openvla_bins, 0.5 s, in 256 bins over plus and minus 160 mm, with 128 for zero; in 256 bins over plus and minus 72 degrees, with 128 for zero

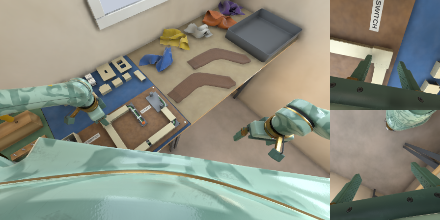R 330 113 538, 0 46 89, -99 -12 6, 110. L -281 35 642, 0 45 90, -63 -70 35, 57. Base. Camera 645, 0 -45 -89

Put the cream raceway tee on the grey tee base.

128 128 128 128 128 128 255 106 37 166 128 128 128 133 128 128 128
